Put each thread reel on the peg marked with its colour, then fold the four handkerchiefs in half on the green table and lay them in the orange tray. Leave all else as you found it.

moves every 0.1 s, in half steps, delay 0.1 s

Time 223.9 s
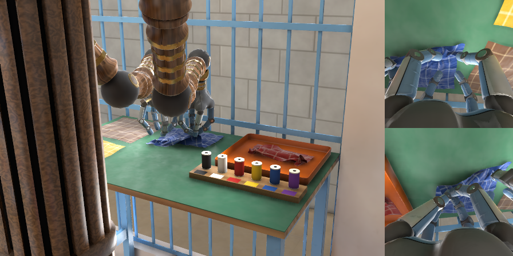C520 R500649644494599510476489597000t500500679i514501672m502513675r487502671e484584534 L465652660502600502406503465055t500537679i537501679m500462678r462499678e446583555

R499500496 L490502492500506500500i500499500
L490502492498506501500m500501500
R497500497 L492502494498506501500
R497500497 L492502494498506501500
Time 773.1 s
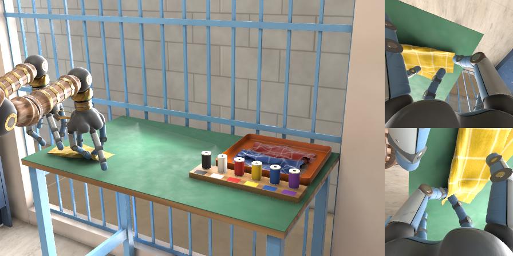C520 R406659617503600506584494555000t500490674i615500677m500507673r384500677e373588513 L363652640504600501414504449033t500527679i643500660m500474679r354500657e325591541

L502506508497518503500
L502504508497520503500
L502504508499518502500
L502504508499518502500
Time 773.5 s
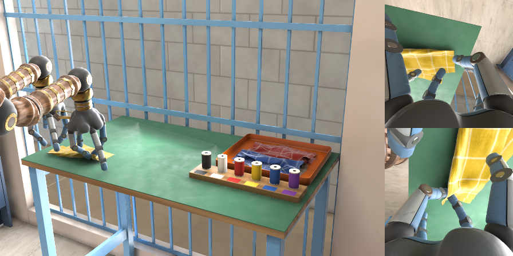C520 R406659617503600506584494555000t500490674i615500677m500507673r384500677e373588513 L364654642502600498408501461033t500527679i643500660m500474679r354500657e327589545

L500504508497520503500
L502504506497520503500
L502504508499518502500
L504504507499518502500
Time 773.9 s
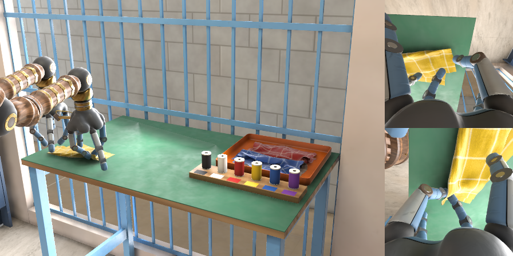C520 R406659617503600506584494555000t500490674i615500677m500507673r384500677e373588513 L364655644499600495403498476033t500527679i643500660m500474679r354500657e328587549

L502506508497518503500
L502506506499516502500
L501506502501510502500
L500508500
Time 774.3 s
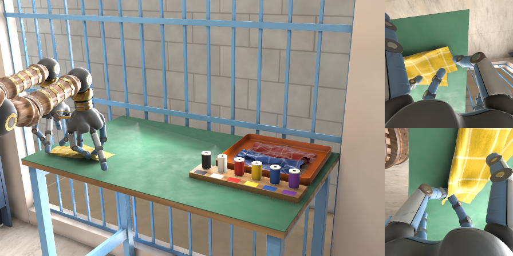C520 R406659617503600506584494555000t500490674i615500677m500507673r384500677e373588513 L365657646497600494401496487033t500527679i643500660m500474679r354500657e329585552

L499510498500502500500
L499510498e510494506
L501510498
L501508498
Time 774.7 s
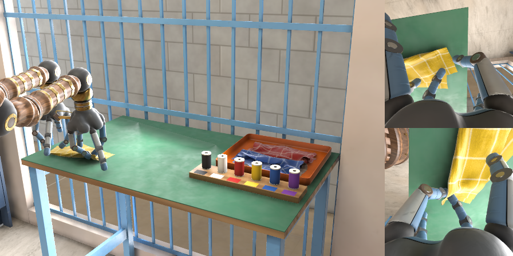C520 R406659617503600506584494555000t500490674i615500677m500507673r384500677e373588513 L365660646497600494401496488033t500527679i643500660m500474679r354500657e329585553

L499506498
L502502499
L504498501
L507498502m500499500
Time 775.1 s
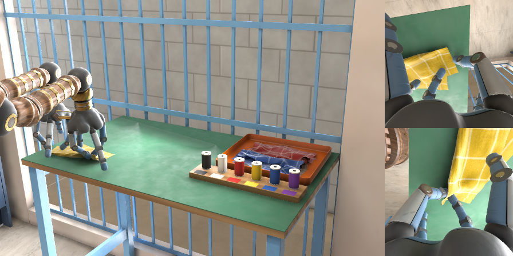C520 R406659617503600506584494555000t500490674i615500677m500507673r384500677e373588513 L365661646497600494401496488033t500527679i643500660m500474679r354500657e330585553

L509498504
L510498506
L510498506
L510498506
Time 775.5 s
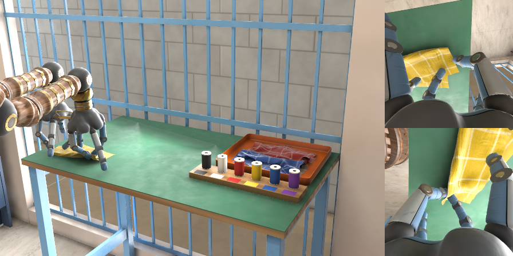C520 R406659617503600506584494555000t500490674i615500677m500507673r384500677e373588513 L367661648496600494401496488033t500527679i643500660m500474679r354500657e331583555

L510498506
L510496506
L510498506
L510498506
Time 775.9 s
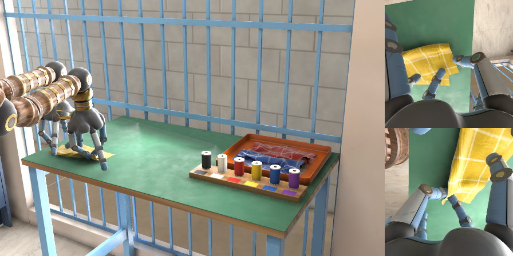C520 R406659617503600506584494555000t500490674i615500677m500507673r384500677e373588513 L370661650496600494401496488033t500527679i643500660m500474679r354500657e333581558

L510496506
L510498506
L510498506
L510498506
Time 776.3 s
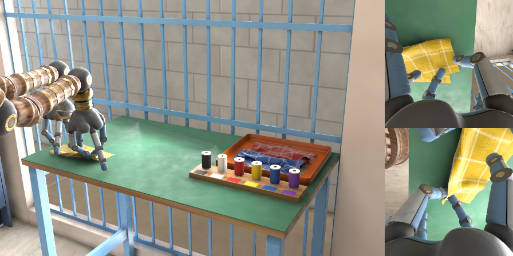C520 R406659617503600506584494555000t500490674i615500677m500507673r384500677e373588513 L372661652496600494401496488033t500527679i643500660m500474679r354500657e334579560

L510498506
L510498506
L511498503
L512496505
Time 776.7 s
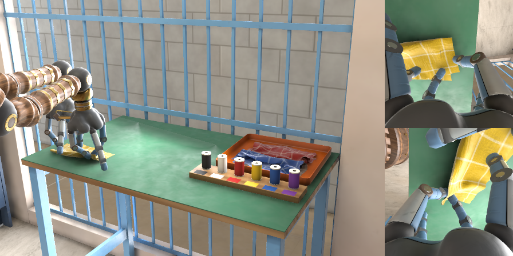C520 R406659617503600506584494555000t500490674i615500677m500507673r384500677e373588513 L374661653496600494401496488033t500527679i643500660m500474678r354500657e335577562

L510498506
L507498504
L504498501
L502498499
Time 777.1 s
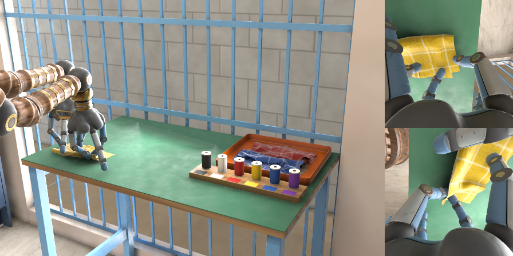C520 R406659617503600506584494555000t500490674i615500677m500507673r384500677e373588512 L376661655496600494401496488033t500527679i643500660m500474679r354500657e336575564

hold
hold
L502498499
L507498502
L509496504m499499501
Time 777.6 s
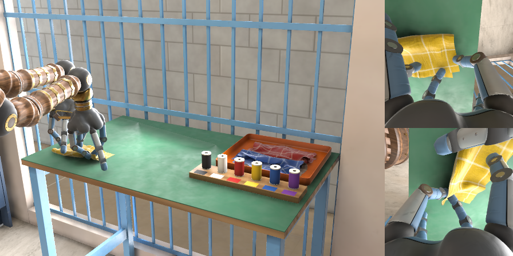C520 R406659617503600506584494555000t500490674i615500677m500507673r384500677e373588512 L377661655496600494401496488033t500527679i643500660m500474678r354500657e337574565

L509498504
L507498502
L505498503m500499500
L505498503
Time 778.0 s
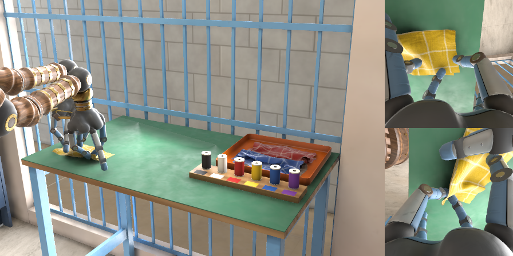C520 R406659617503600506584494555000t500490674i615500677m500507673r384500677e373588512 L379661656496600494401496488033t500527679i643500660m500474679r354500657e338572567

L507498502
L504498501
Lm500498501
hold
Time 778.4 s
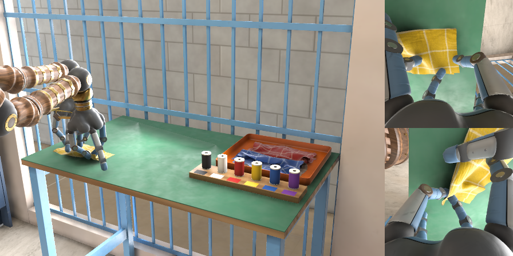C520 R406659617503600506584494555000t500490674i615500677m500507673r384500677e373588512 L380661657496600494401496488033t500527679i643500660m500474679r354500657e338571569

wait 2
L501492498
L501486498
L499480496502500499500
L496478495t500501500
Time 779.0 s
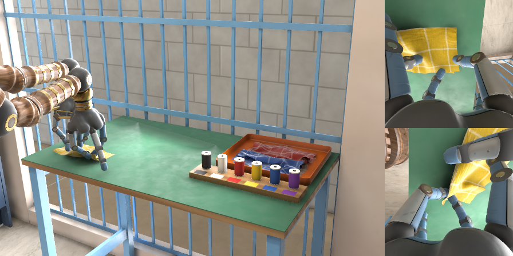C520 R406659617503600506584494555000t500490674i615500677m500507673r384500677e373588512 L380659657497600494401496488034t500527679i643500660m500473679r354500657e338572567

R499500498 L494480491504498499500
R501502498498500501500 L490482486503496497500t500502500m500499500
R501502498496500501500 L482490480503494497500
R501502498495500504500 L477492477504492499500t500502500m500498500
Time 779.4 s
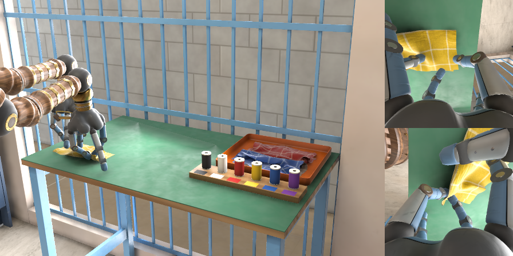C520 R406659617503600505584495555000t500490674i615500677m500507673r384500677e374588514 L378655656498600497401498486036t500528679i643500660m500472679r354500657e337577561

R504502499495500504500 L476496473502490499500
R504502499495500504500t500515490m500477483 L479496475503490497500e492518471
Rt500508494i508500496m500486489r492500496 L479496475504490499500
R501500498498500501500t500494501i517500491m500504500r480500488 L481498474502488499500t500501500m500499500
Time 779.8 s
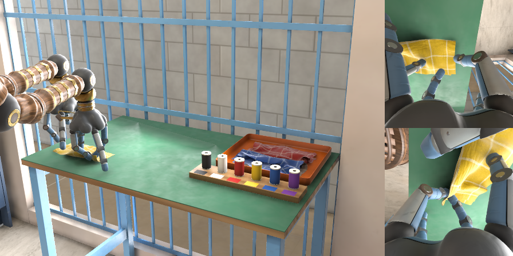C520 R407660617500600501584499555000t500490674i615500677m500507673r384500677e374585517 L373654651500600500402500479039t500530679i643500660m500471679r354500657e333583553

Rt500485504i527500483m500518505r479500487 L485500475500486500500
R499498498t500484505i522500485m500520506r484500489 L485502477498486501500t500501500m500498500
Ri514500489r487500490 L487502476498486501500
Rt500496501m500506502r491500493 L487500476500484500500t500501500
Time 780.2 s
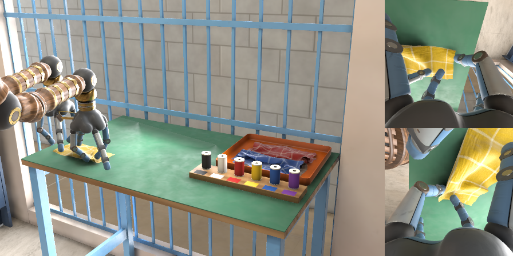C520 R407661617501600500584500555029t500475678i642500661m500524678r362500664e375585517 L370655646500600500405500469042t500531679i643500660m500469679r354500657e330586548

Rr494500495 L487500476500484500500
Rr497500498 L485502477500486500500
L488500480500488500500
L492500486500490500500
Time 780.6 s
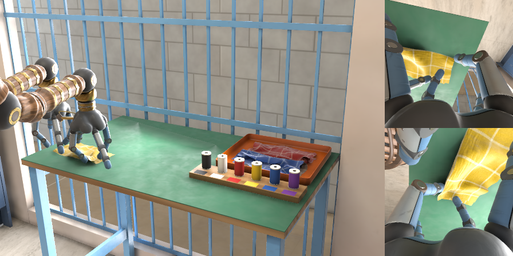C520 R407661617500600500584500555035t500473679i646500658m500527679r354500657e375585517 L367655641500600500409501458043t500531679i643500660m500468679r354500657e328589543

hold
hold
hold
hold
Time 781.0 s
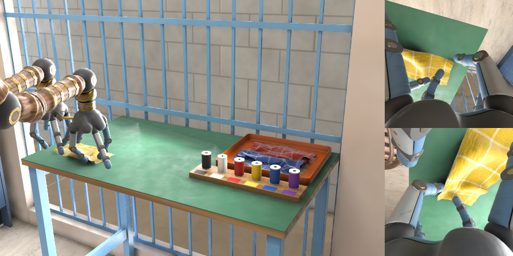C520 R407661617501600500584499555035t500473679i646500658m500527679r354500657e375585517 L366655640500600500411500455043t500531679i643500660m500468679r354500657e327589543

Rt500502500m500498500 L501498496498500501500t500501500m500499500
Rt500503498i499500501m500494497r501500501 L500500494
R501500496t500502500i501500500m500498500r501500500 L501502496t500501500
Rt500502499i499500500m500496498 L501504496501498502500t500501500m500499500
